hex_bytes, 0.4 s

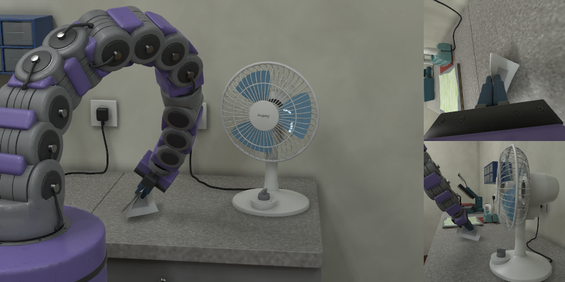R -178 571 1754, -43 71 56, 82 57 -10, 6. Base. Camera 638, 0 24 97, 100 0 0

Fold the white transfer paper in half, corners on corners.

7A08B288C9057EA88EF0B800800800
